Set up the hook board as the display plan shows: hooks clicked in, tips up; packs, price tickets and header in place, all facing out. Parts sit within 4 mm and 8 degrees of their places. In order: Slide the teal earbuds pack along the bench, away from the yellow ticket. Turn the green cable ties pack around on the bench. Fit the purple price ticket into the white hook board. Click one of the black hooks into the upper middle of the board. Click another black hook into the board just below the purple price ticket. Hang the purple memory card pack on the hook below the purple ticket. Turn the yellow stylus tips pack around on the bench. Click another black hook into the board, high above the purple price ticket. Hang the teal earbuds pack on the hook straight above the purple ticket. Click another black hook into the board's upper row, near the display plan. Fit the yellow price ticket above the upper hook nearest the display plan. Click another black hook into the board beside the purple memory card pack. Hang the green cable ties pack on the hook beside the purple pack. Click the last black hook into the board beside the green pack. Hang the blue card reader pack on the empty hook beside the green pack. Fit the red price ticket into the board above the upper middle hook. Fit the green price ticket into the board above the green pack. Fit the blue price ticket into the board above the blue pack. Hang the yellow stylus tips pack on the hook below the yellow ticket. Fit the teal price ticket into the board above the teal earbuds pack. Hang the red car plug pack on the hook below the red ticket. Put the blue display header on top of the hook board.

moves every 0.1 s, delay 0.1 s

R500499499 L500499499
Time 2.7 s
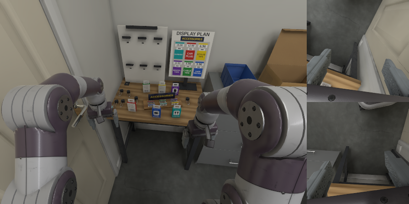C543 R543642336500600501401500487094e541541281 L443644362500600501401500486094e445554300

R500497499 L500497499
R500492499e500493500 L500492499e500493500
R500485499e500485501 L500485499e500485501
R500479499e500479501 L500478499e500479501
R500474499e500477499 L500474499e500477499
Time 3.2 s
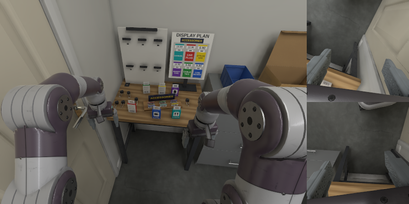C543 R543641336500600500401500487094e541542281 L443643362500600501401500486094e445555300

R500472499e500477498 L500472499e500477499
R500474499e500477498 L500474499e500477499
R500477499e500478500 L500477499e500478500
R500478499e500478501 L500478499e500479501
R500478499e500478501 L499477499e500478500
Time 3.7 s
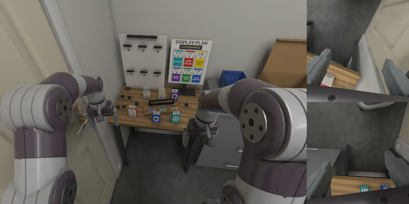C543 R543640336500600501401500487094e541542280 L443642362500600501401500486094e445554300

R500477499e500478500 L499476499e500478500
R499477499e500478500 L500477499e500478500
R499478498e500478501 L500478499e500479501
R500478499e500477501 L500478499e500479501
R500480499e500478503 L500480499e500479501
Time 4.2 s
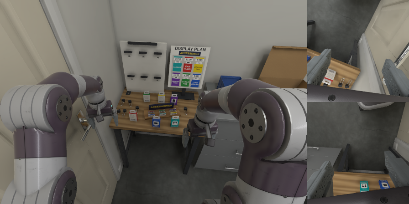C543 R543640336500600500401500487094e541542280 L443642362500600501401500486094e445555300

R500486499e500481505 L500486499e500482502
R500493499 L500493499
hold
hold
hold
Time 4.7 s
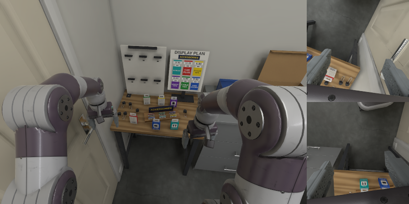C543 R543642336500600500401500487094e541541282 L443644362500600501401500486094e445554300

hold
hold
B504498499
B511494496
B520490492
B529486489
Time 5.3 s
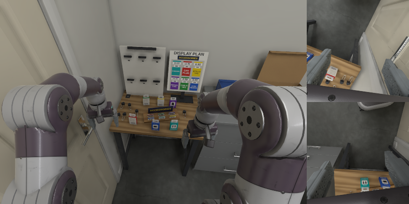C542 R543641337500600501401500487094e541541282 L444643362500600501401501486094e445554301

B538481486
B545477483
B551474481
B556472479
B559470478
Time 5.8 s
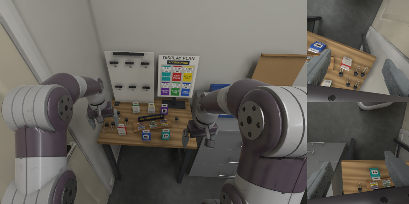C543 R543642336500600501401500487094e540541279 L443643362500600501401500486094e444554297

B561468477
B564467476
R501499499 B564467476
B562468477
B559469478
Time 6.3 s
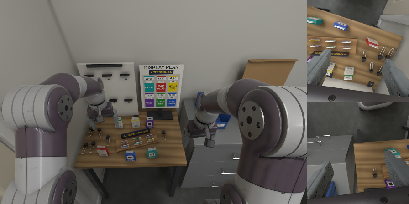C543 R543642336500600500401500487094e540541278 L443644361500600501401500486094e444554296

B556471479
B551474481
B545478483
B538481486
B530485489
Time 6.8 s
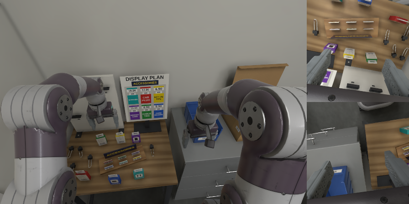C543 R543642335500600500401500487094e540541278 L443644361500600501401500486094e444554296

B521489492
B512494495
hold
hold
hold
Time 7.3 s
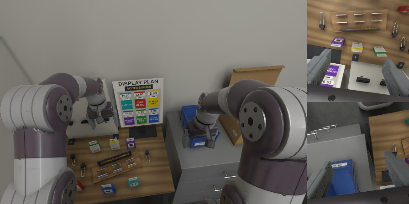C543 R543642335500600500401500487094e541541280 L443643361500600501401500486094e445553299

hold
hold
hold
hold
hold
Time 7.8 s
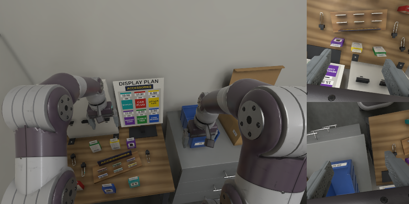C543 R543642336500600500401500487094e541541281 L443644362500600501401500486094e445554300

L500507491504500500500
L501516484509500500500
L501524475513500501500
L501529469517500501500
L502532467518500500500
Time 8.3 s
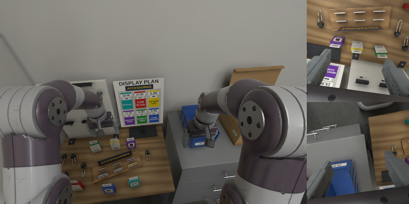C543 R543642336500600500401500487094e541541281 L444652354499599515401501486094e446551295

L502530469517500500500
L500524476514500501500
L500517483510500501500
L501513486508501500500
L502514486508503500460
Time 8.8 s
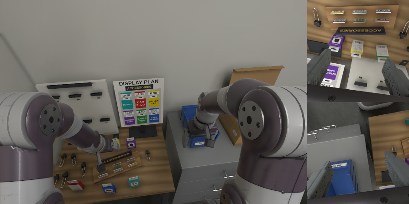C543 R543642336500600500401500487094e541541282 L444665342499592539401504487094e446549289

L506520482509510500460
L511526480509518500461
L516526482506526499500
L518524485503531500500
L519523487502533500500
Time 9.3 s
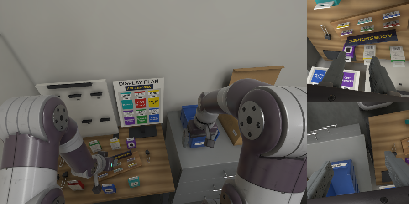C543 R543642336500600500401500487094e541541282 L449677334512586549402504517044e443557297

L519523488501533500500
L518522488501534500500
L517522488501534501500
L517522487501534501500
L517522487501533501500
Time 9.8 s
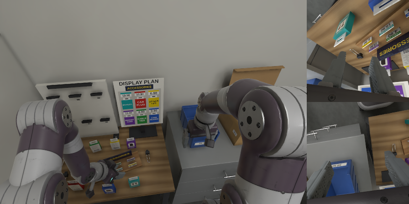C543 R543642336500600501401500487094e541541282 L459689327537586535429502571044e437570307

L515521487501532500500
L514519488501530500500
L511515489501524501500
L508511492501517501500
L504505495500509500500
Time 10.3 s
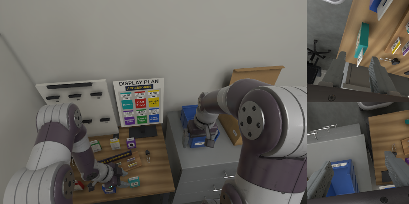C543 R543642336500600500401500487094e541541281 L466700321548586514473500596044e437580315

hold
L500499499500500500500
hold
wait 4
L500499498
hold
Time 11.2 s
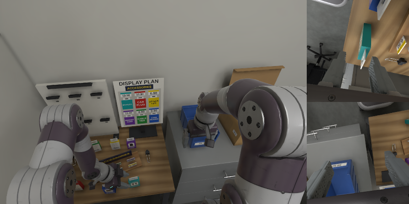C543 R543642336500600500401500487094e541541281 L466700321549586511478500598044e437582317

L500499499
hold
hold
L497494505
L494491510
L495493509
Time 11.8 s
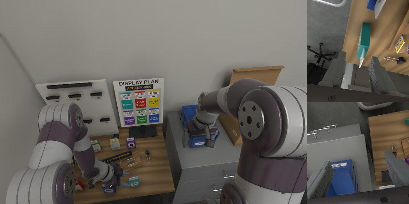C543 R543642336500600500401500487094e541541282 L466699323549586511478500598044e437581316

L498497503
hold
hold
L505510501
L510520502
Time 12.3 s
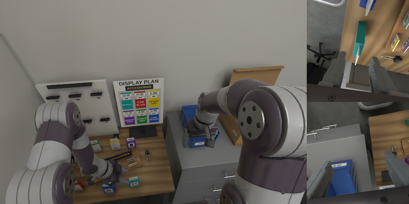C543 R543642336500600500401500487094e541541281 L465698324549586511478500598044e436579316

L513525503
L513522503500500501497
L511518502
L508514501501500500497
L505509500
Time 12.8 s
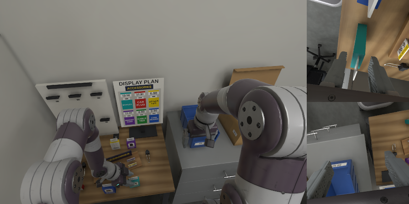C543 R543642336500600500401500487094e541541281 L471710326549587510478500598038e442590321

L503505500500500500497
hold
L500500499500500500497
hold
L500499499501500500497
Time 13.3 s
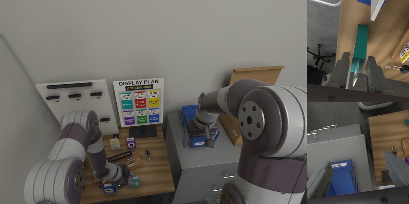C543 R543642336500600500401500487094e541541281 L472712326549587511479500598032e443593322

hold
L500499499500500500497
hold
L500499499500500500497
hold
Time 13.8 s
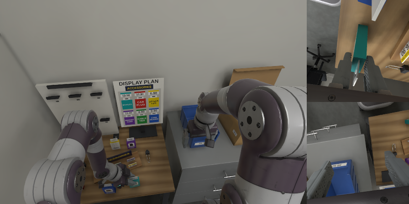C543 R543642336500600500401500487094e541541281 L472712326549587511478500598023e443593322

L500499499500500500497
hold
L500500499500500500497
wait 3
L506492501
L515486504
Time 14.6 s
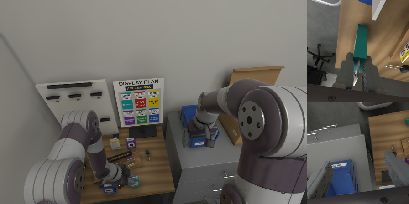C543 R543642336500600500401500487094e541541282 L472712326549587511478500598019e443593322

L533489510
L549496514
L555499515
L550499514
L535502510
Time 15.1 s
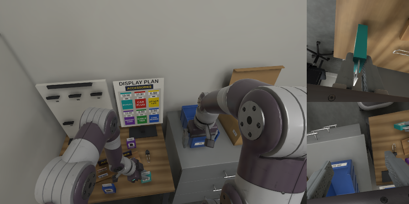C543 R543642336500600500401500487094e541541281 L491708332548587511478500598019e461590320

L519505505
L508508502
L502509500501500500500
L500506499
hold
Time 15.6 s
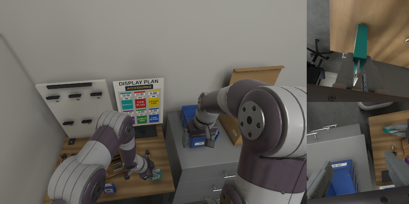C543 R543642336500600500401500487094e541541281 L502712335549587511478500598019e470593320

hold
hold
R500505506506500500500 L500500500500500500525
R500511513513500500500 L499499499
R500517519520500499500 L493489498
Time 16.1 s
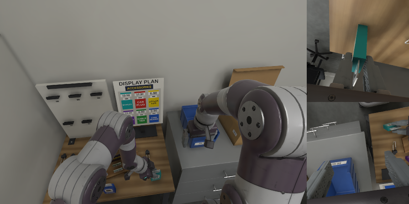C543 R543643338500600506401501487094e541541282 L502712335549587511478500598040e470594320

R500519523524500499500 L486477497
R500518523525500499500 L480469496
R500515521523500499500 L474468499500499500500
R500511515517500499500 L462473507499498500500
R500508510512500500500 L451481516499497500500
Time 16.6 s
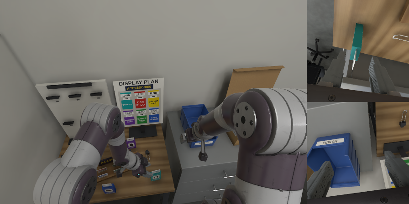C543 R544653350502590543401507488094e541544284 L492699334548587512477499597044e463583318

R502511509512502500500 L443487521499497500500
R507516507513505500500 L440490524500498500500
R519524496508511502500 L438493526500498500500
R529530483502517504500 L439495526500498500500
R534531473496520505500 L439495526501498501500
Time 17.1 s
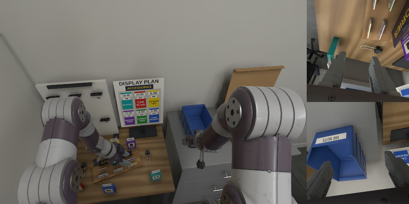C543 R549662351506582557400507501094e543549292 L463694347549586513473500596044e439578319

R533528470492520506500 L439495527501498501500
R526521474492516505500 L438496527501497501500
R518515482494511503500 L438498526
R510507490497506501500 L437502524500498501500
L437505523500498500500
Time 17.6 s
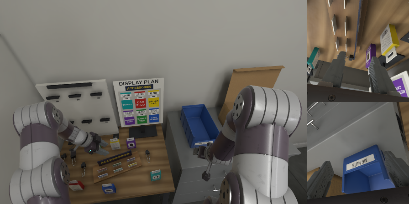C543 R562674340512588546404500527094e550555299 L431692361548586516470499596044e419582318

L438509521500498500500
R500500499 L441512518500498501500
L452512514
L466510509500499501500
L482505504
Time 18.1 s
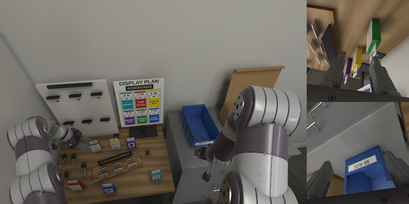C543 R563674340513588545404500528094e551555299 L403697370548586516468500595044e405600317

hold
hold
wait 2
R500499499
hold
R501498498
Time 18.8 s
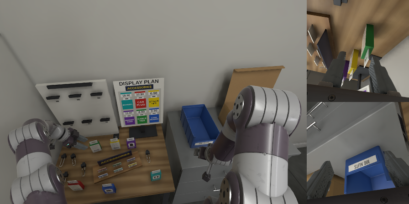C543 R563674340513588545404500528094e551555299 L400698371547587516468500595044e403604317

hold
hold
hold
L498499511
L496498520501499500500
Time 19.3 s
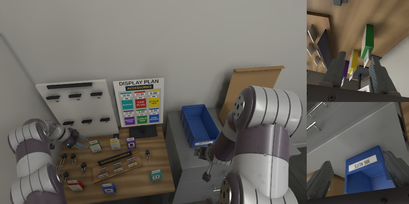C543 R563674339513588545404500528094e551555299 L400698371547587516468500595044e403604317

L497498515
hold
hold
hold
hold
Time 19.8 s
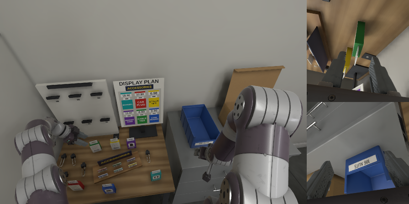C543 R563674339513588545404500528094e551555299 L399698376547586517467499594044e403610318

hold
L506510502499501500500
L511520504
L514525504
L513522504500499500497
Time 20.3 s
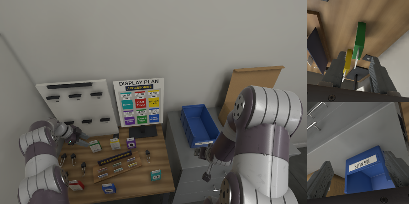C543 R563674339513588545404500528094e551555299 L401702378547587516468500595044e404614319

L512519503
L509514502501500500497
L506509501
L503504500500500500497
hold
